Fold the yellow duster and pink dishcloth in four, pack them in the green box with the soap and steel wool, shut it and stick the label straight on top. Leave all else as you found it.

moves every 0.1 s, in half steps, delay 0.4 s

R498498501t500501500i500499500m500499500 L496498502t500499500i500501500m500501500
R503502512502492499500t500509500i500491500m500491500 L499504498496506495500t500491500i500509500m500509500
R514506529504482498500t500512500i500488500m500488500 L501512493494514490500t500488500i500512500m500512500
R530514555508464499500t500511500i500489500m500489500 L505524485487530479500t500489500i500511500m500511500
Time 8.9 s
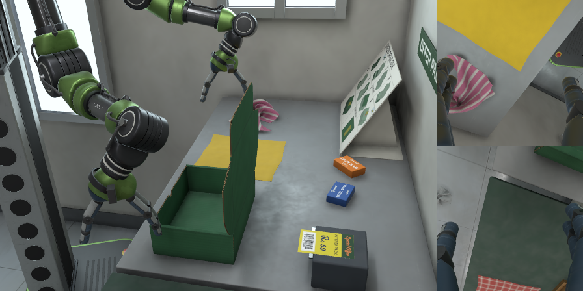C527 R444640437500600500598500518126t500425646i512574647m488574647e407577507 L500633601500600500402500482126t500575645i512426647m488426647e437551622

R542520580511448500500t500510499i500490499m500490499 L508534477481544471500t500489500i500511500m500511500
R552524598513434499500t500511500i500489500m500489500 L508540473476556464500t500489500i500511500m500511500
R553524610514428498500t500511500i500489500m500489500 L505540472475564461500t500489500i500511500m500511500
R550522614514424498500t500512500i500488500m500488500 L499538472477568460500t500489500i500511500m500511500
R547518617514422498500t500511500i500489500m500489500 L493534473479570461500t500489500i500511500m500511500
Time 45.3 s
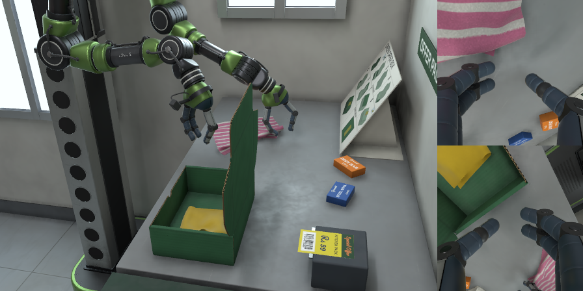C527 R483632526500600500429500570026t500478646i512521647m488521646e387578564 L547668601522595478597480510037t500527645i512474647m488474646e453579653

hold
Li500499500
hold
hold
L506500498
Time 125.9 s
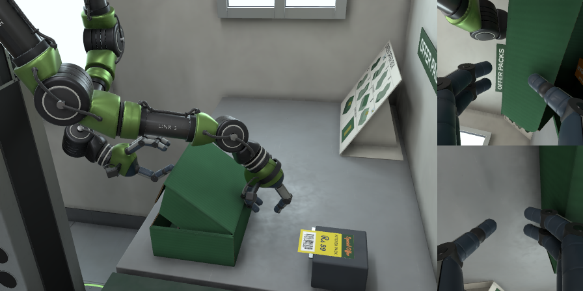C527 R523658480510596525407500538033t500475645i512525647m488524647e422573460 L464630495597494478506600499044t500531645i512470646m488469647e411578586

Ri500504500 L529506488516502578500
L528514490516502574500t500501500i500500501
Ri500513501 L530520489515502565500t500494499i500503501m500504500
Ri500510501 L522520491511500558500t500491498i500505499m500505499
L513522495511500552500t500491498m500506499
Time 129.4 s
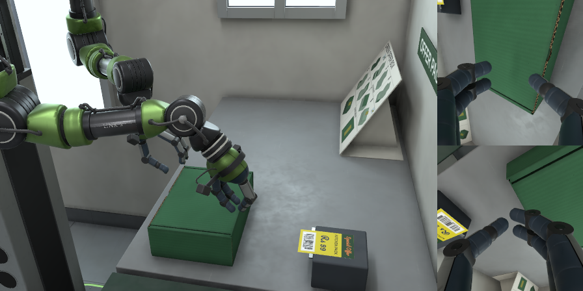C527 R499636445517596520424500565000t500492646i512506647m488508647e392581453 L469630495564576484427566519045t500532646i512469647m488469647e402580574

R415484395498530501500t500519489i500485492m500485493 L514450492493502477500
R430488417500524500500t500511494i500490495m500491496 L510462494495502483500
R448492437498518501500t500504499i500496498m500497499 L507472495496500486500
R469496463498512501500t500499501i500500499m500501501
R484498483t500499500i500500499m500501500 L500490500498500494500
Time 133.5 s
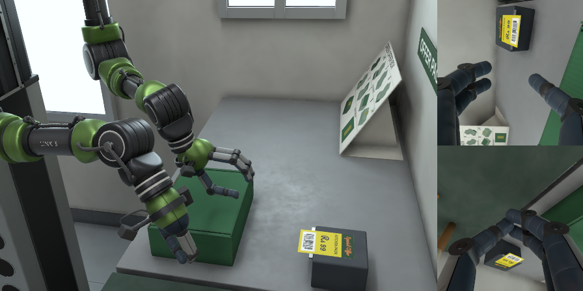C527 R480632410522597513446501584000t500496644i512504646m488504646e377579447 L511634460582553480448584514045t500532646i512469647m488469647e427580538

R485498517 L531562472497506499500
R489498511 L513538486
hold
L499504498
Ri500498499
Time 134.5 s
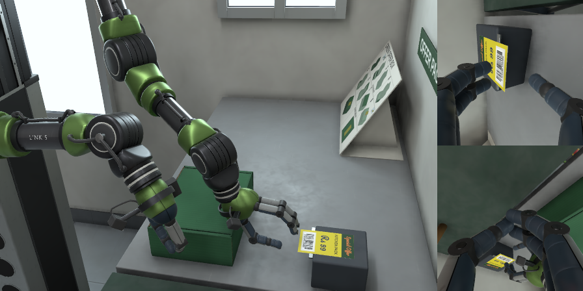C527 R476632416522597513446500584000t500496644i512504646m488504646e371578447 L529654447581555477447584515045t500532646i512469647m488469647e444573518

L540514496500492500500t500498500i500501500m500501500
Rt500501499 L537510495t500495499i500504499m500504499
Ri500499500 L533504495t500498500i500503500m500503500
Lt500496499i500504499m500503499
L508498499t500500501i500501500m500501500
Ri500498499
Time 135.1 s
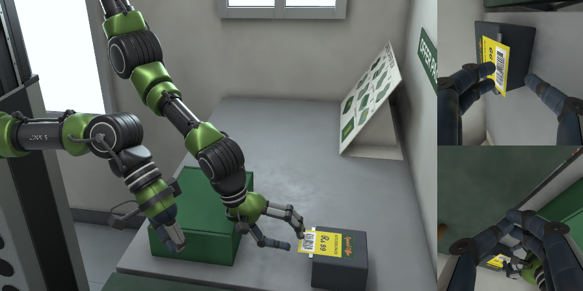C527 R476632415522597514446500584000t500496645i512504646m488504646e371578447 L536657446582554480447584513034t500526645i512475647m488474646e451568512

Rt500501500 L499498503m500500501
Rm500499499
Rt500502500i500498499
Lt500494499i500504500m500505500
hold
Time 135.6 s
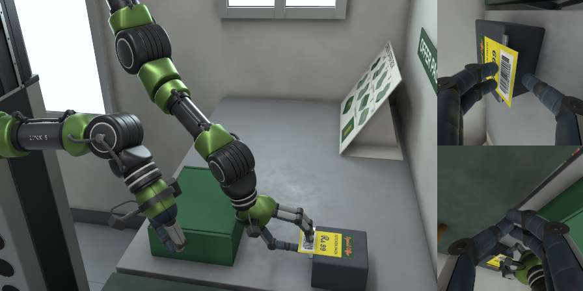C527 R476632416522597514446500584000t500496644i512504646m488504646e371578447 L538657445582555481447584513030t500524646i512477646m488477646e454566509

Rt500501499 Lt500494500m500505500
Lt500495500i500504500m500505500
Lt500495500i500504500m500505500
Lt500495500i500504501m500505500
Lt500495500i500504500m500505500
Lt500495500i500505500m500505500
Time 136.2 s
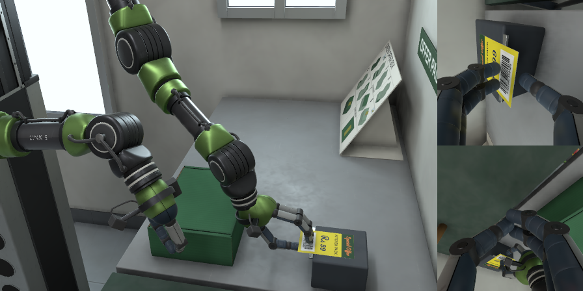C527 R476632415522597514446500584000t500496644i512504646m488505646e371578447 L538657445581555481447584513019t500518646i512481646m488482647e454566509

Lt500495500i500505500m500505500
Lt500495500i500505500m500506500
Lt500495500i500505500m500501500
Lt500500499i500506500m500500499
Lt500495497i500504498m500506497
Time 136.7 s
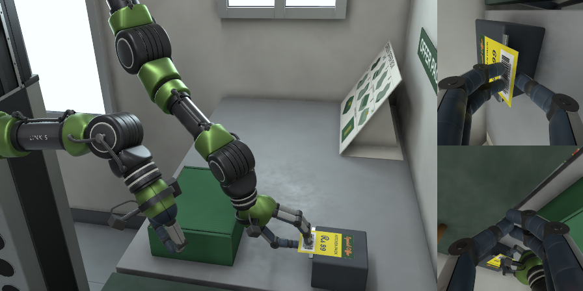C527 R476632415522597514446500584000t500496644i512504646m488505646e371578447 L538657445581555481447584513005t500510646i512488647m488489647e454566509

Lt500486493i500510495m500514495
Lt500478487i500516491m500519491
Lt500477487i500518491m500520491
Li500518491
Lt500480489
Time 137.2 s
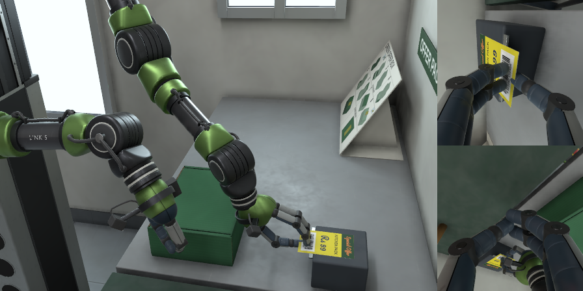C527 R476632416522597514446500584000t500496644i512504646m488505646e371578447 L538657445582555481447584512001t500508645i512491647m488491647e454566509

Lt500481489i500518491m500520490
hold
hold
L485500506
L473494509
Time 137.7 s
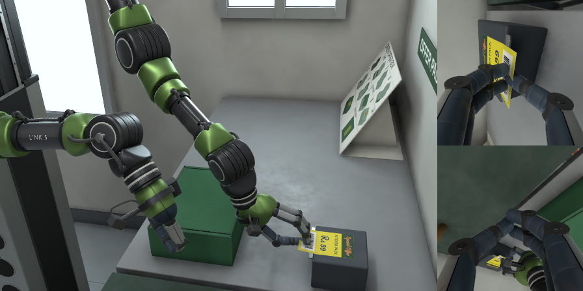C527 R476632416522597514446500584000t500496644i512504646m488505646e371578447 L539656445582554481448584512000t500505644i512491646m488491646e454566509

L458486513502500504500
L446476516
L448458515
R497498503500500500500 L455440512
L467412510t500484492i500518491m500519491
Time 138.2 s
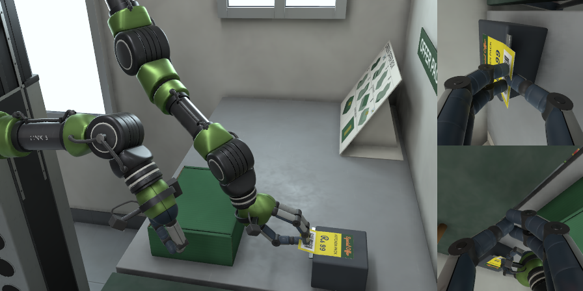C527 R476632415522597514446500584000t500496644i512504646m488505646e371578447 L535655446581555481447584513000t500504643i512491646m488492646e450568512

L473392509
L467384518499500498500
L454392535500500496500
L430420560500500494500
L410448579499500492500
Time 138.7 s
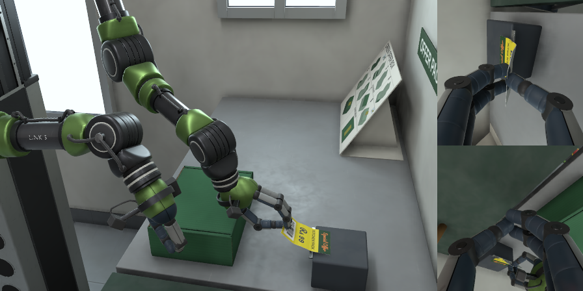C527 R476632416522597514446500584000t500496644i512504646m488505646e371578447 L527640448581555481446583513000t500503643i512492646m488493646e440575522

L395472590499500492500
R501498508500498500500 L392484593
R518498538500486500500 L401492585498500494500
R537498571500470500500 L414500575
R551498600500458500500 L425506564500500496500i500519490
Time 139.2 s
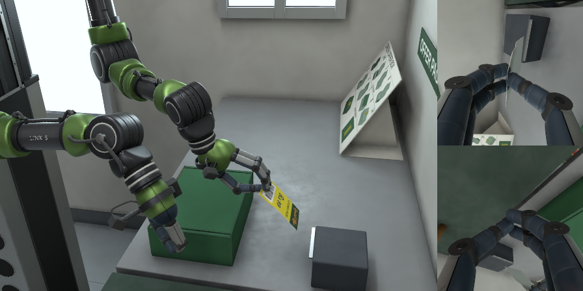C527 R476632416522597514446500584000t500496644i512504646m488505646e371578447 L511626461583552480449585513000t500504643i512492646m488493646e427580539

R557498615502452499500t500501500 L430508560500500496500
R559498620502450499500 L431510557
R559498620502450499500 L431512557498500496500
R556498617502452499500 L433512557498500496500
R553498610502454499500 L437512552
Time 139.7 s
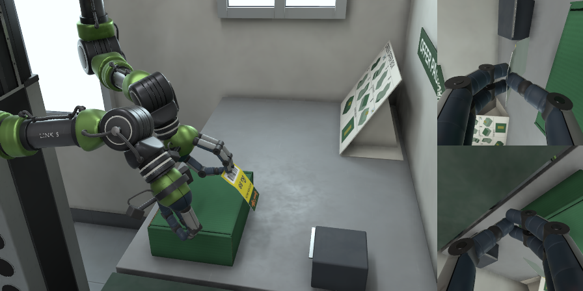C527 R483632429518597517431500572000t500496644i512504646m488504646e375579443 L496627474584550480451586512000t500504643i512492646m488493646e414580558

R543496592502462499500 L449508543
R533496568502472499500 L462506533499502498500
R519498540502484499500 L477502518
hold
L494500502
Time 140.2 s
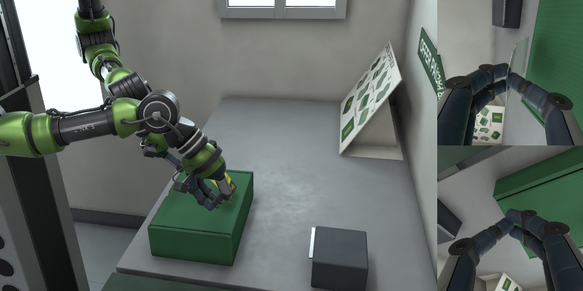C527 R494631453512597523411500545000t500496645i512504646m488504646e386581440 L483629486585548479453587512000t500504643i512492646m488493646e409577573

hold
hold
Lt500485492m500519490
L497508499499498498500
L497526497
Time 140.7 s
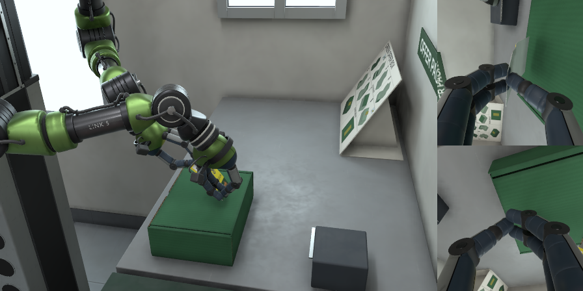C527 R497631458510597524408500539000t500496645i512504646m488504646e389581440 L480629488585548478454588512000t500504643i512492646m488493646e408576577

L494544496
L488554497501498502500
R499500507 L482552499502498504500
R498502520 L479542502502498506500
R498506538 L482532503500500506500
R499508550500498500500 L486522504500500506500i500520489
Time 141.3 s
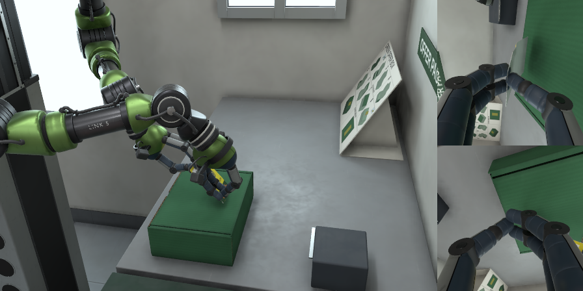C527 R497631458510596524408500539000t500496645i512504646m488505646e389581440 L480634488586547479454588511000t500504643i512492646m488493646e409576576

R499508559i500499500 L488516503500500506500
R499510564 L490512502502500506500
R499510565 L492510501502500506500
R499510565i500498499 L494510500
R498514562 L494512500500500504500
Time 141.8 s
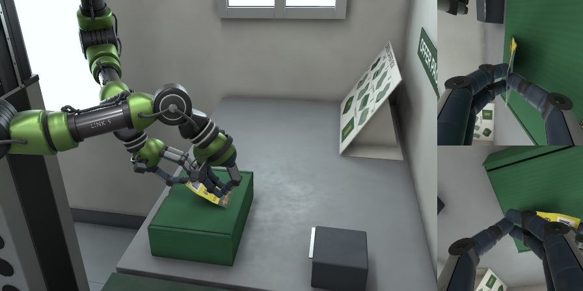C527 R497632464510597524408500539000t500496645i512504646m488504646e391581440 L477642488584550480451586512000t500504643i512492646m488493646e410576575

R493520560 L492514501500500506500
R488528555 L493516503500500506500
R482536551 L493518503502500506500
R478544542 L494516502502500506500
R474552531 Lt500486493m500520489
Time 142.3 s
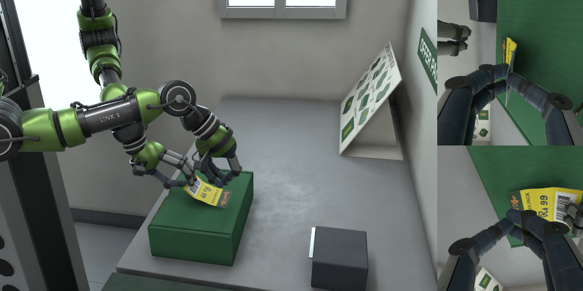C527 R497636478510597524408500538000t500496645i512504646m488505646e394581441 L475645488582554481447584512000t500504643i512492646m488493646e411577575

R475556519 L496504500
R482554510
R491542504
R494524502
hold
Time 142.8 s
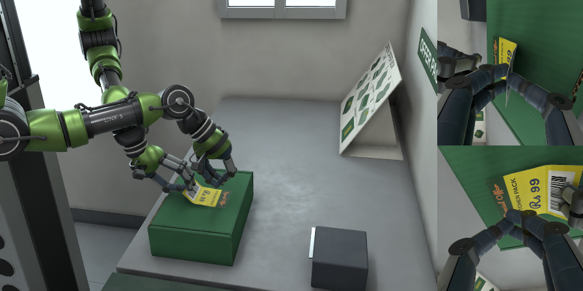C527 R493645486510597524408500538000t500496645i512504646m488505646e395581441 L474648488580557482445582513000t500504643i512492646m488493646e410577574

R496504500500498500500
hold
hold
Rt500501499
hold
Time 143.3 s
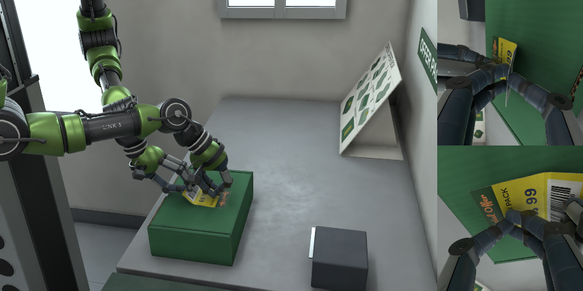C527 R492650487510597524408500538000t500496645i512503646m488504646e395581441 L474648488580557482445582513000t500504644i512493646m488493646e411577574

R497506499
R497510499
Rt500501500
R497508499i500500501
R499510498
Ri500500501
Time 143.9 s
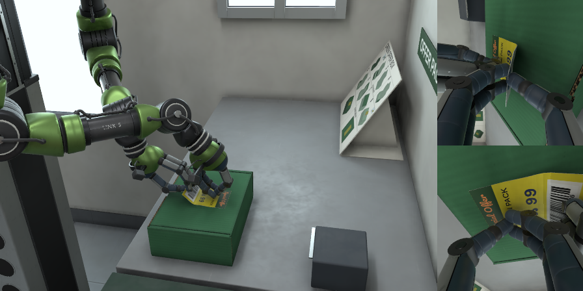C527 R492650487510597524407500538000t500495644i512503645m488504646e395581441 L474648488580557482445582513000t500504644i512493646m488493646e411577574

hold
hold
Rt500500499 Lt500493497i500510495m500511495
R499512498i500501501 Lt500499500i500501500m500501500
Lt500501500i500498500m500498500
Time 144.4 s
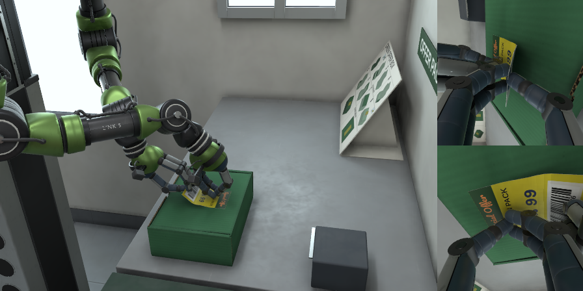C527 R492650487510597524407500538000t500495645i512503645m488504646e395581441 L474648488580557482445582513000t500504644i512493646m488493646e411577574

L500500500t500503500i500497500m500497500
R499510498 Lt500504499i500496499m500497499
Lt500510501i500492500m500493500
Lt500512501i500494500m500493500
Lt500512502i500496501
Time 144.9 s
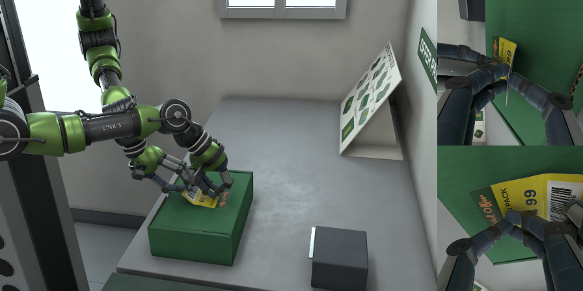C527 R492651487510597524407500538000t500495644i512503645m488504646e395581441 L474648489580557482445582513000t500505644i512491646m488491647e411577574

Lt500509501i500498501
Lt500506501
hold
hold
Lt500499500
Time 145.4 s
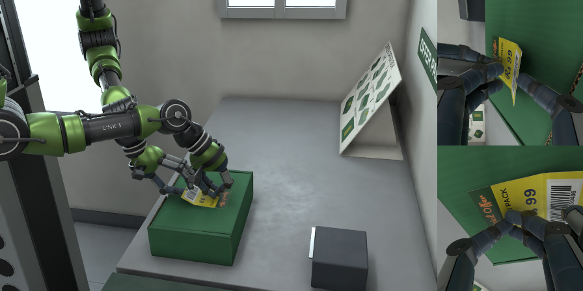C527 R492651487510597524407500538000t500495644i512503645m488504646e395581441 L474648489580557482445582513020t500520645i512484646m488484646e410577574

R499512498
Lt500498500
L502500499t500497500
Lt500497500
Lt500497500
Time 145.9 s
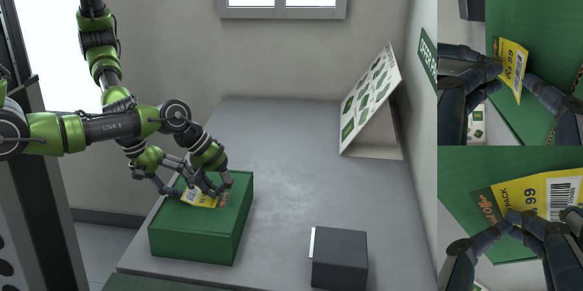C527 R492651487510597524407500538000t500495644i512503644m488504646e395581441 L474648489580557482445582513022t500522646i512483647m488483646e411577574

Lt500498500
Lt500498500
hold
hold
L496500500
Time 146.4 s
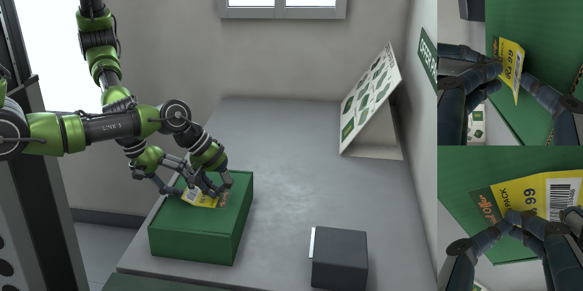C527 R492651487510597524407500538000t500495644i512502644m488504646e395581441 L474648489580557482445582513019t500519646i512483647m488483646e410577574

L492500501
L487498501t500501500
L484496503
R497510499 L482496503
L478496505t500498499
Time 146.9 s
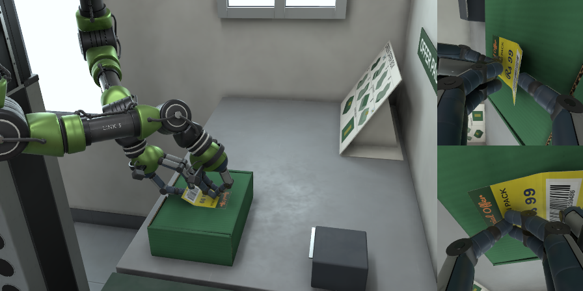C527 R492651487510597524407500538000t500495644i512502644m488504646e395581441 L474648489580557482445582513018t500518646i512483647m488483646e411577574

L478494505t500498498
L478494505t500497498
L478494505
L478494505
L484498504t500500501
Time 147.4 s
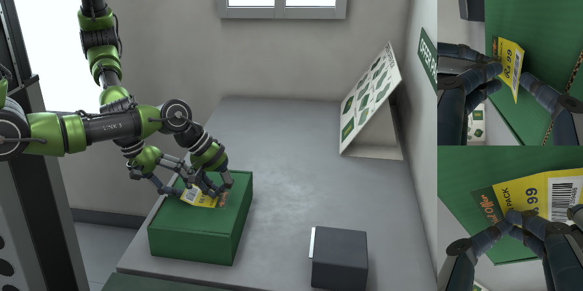C527 R492651487510597524407500538000t500495644i512503644m488504646e395581441 L472648489580557482445582513019t500519646i512483647m488483646e411576575

L486498504t500501501
Ri500502502
hold
R499512498
hold
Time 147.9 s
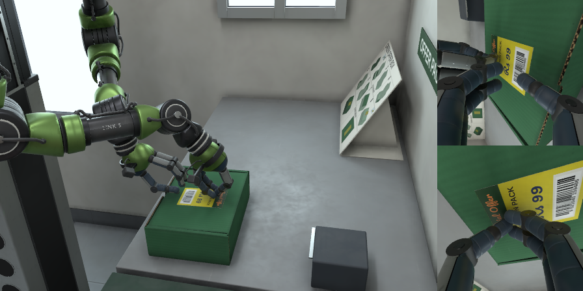C527 R492651487510597524407500538000t500494644i512502644m488504646e395581441 L468647490580557482445582513017t500517645i512483647m488483646e412576578

Rt500500499
Rt500500499
R499506498t500498500i500504502m500501500 L492498501
R498496496t500489502i500513503m500510501 L474494506
R490488498496500502500t500480502i500519503m500514501 L456484519
R474482500487498505500t500479501i500524503m500520501 L441474536
R457482505478498509500t500487500i500520501 L437464552
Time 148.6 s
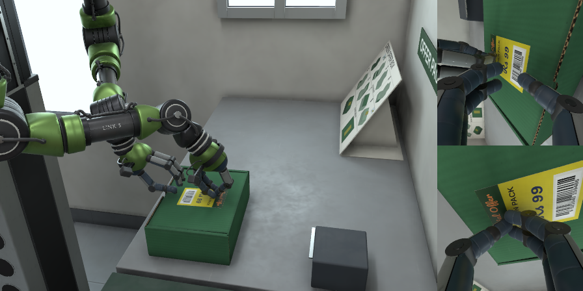C527 R492651487510597524407500538000t500494643i512502644m488504645e395581441 L467646490580557482445582513018t500518646i512483647m488483646e413576578

R441486505469496515500i500510500 L439458562
R440494506469496515500 L449460565
R452500505473496513500 L461466556
R468506502480498509500i500499500 L473472548
R483508501t500501500 L478476542
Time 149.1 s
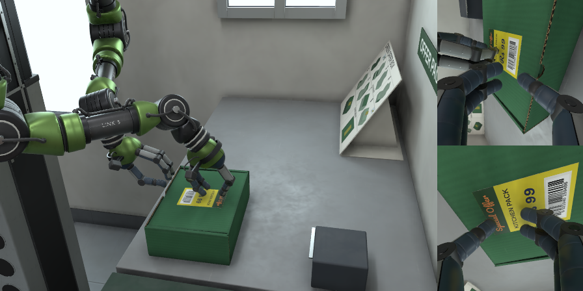C527 R486648487505599514407499537037t500472645i512527647m488524647e394581441 L456641498580557482444582513018t500518646i512483647m488483646e419572588

R489508500 L483478542
R493508499i500499500 L484478539
R496510500 L487478540
R497512499 L487480540
R497512499 L487480540
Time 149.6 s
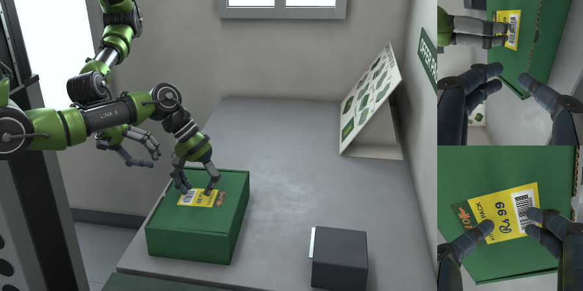C527 R480649487499600501407499535037t500472645i512527647m488526647e395581442 L450635508580557481444582513018t500518646i512483647m488483646e428566598

R497512499 L485480541
R497512499 L487480540
R497514499501500502500t500500501 L488480538
R497516499 L491484530
hold
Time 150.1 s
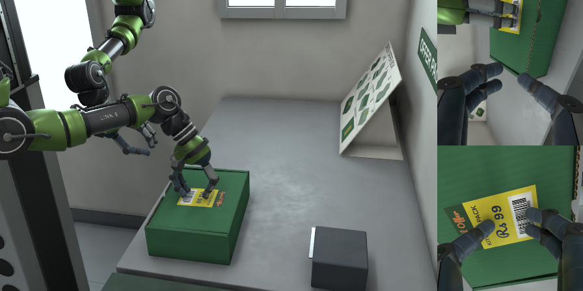C527 R479651487499600501406499535036t500473645i512526647m488526647e395581442 L448631516580557481444582513018t500518646i512483647m488483646e439561603

Rt500498502
hold
Rt500497502
hold
R496512500t500492502i500504500m500504500
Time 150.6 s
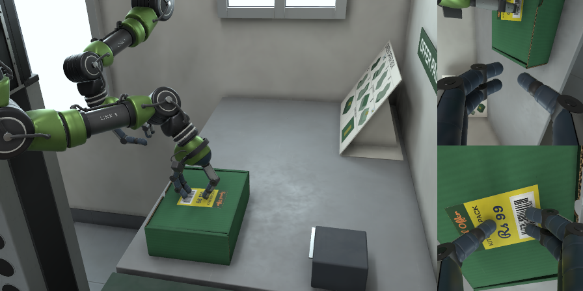C527 R480651487500600500407500536034t500475644i512526647m488526647e396581442 L446628522580557481444582513018t500518646i512483647m488483646e449557603

R496498500t500482502i500512500m500512500
R494478496t500479502
R491452478t500478501
R486428456t500492500
R476420432t500503499
R467424416t500507499
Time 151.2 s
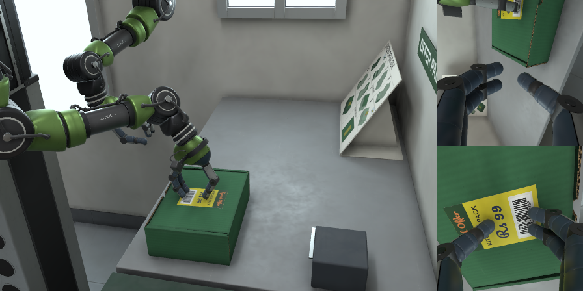C527 R479650487499600500407499535060t500459647i512536647m488536647e395581442 L446628523580557482444582513018t500518646i512483647m488483646e449557603

R465428406t500506499
R463432403
R465436406
R467442412
R474452428
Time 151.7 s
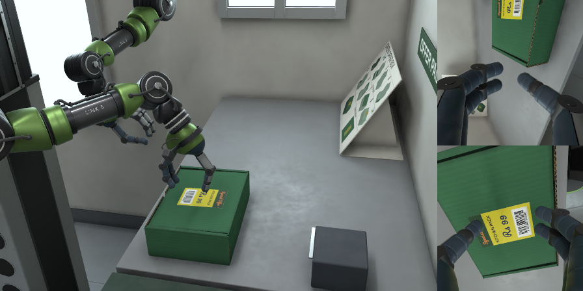C527 R475636475498600501406498535061t500459646i512538647m488538647e385580436 L446628522580557482444582513018t500518646i512483647m488483646e449557603

R480464448
R487480469
R494490485
hold
hold
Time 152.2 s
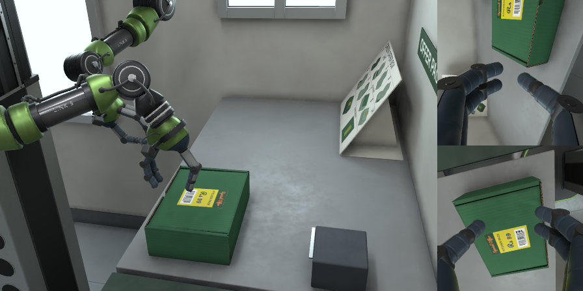C527 R469624457498600501406498535060t500460645i512538647m488538647e374578433 L446628522580557482444582513018t500518646i512483647m488483646e449557603

hold
hold
hold
R497502499
hold
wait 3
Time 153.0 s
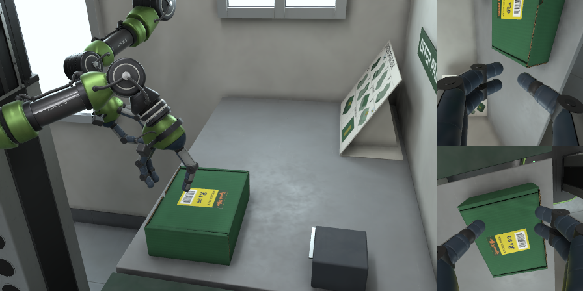C527 R469623456498600501406498535060t500460645i512538647m488538647e373578433 L446628522580557482444582513018t500518646i512483647m488483646e449557603

hold
hold
hold
hold
hold
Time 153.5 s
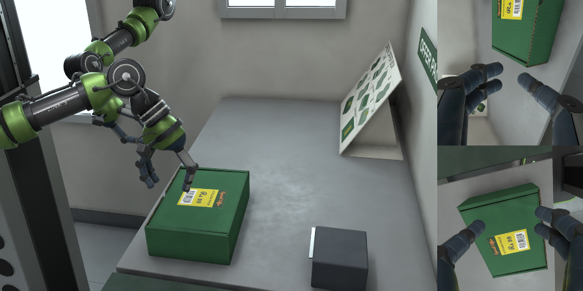C527 R469623456498600501406498535060t500460645i512538647m488538647e372578433 L446628522580557482444582513018t500518646i512483647m488483646e449557603

hold
hold
hold
hold
hold
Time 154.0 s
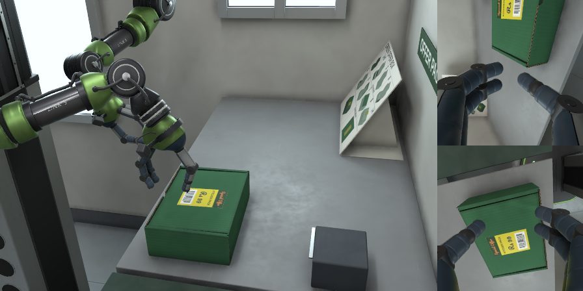C527 R469623456498600501406498535060t500460645i512538647m488538647e372578433 L446628522580557482444582513018t500518646i512483647m488483646e449557603

done
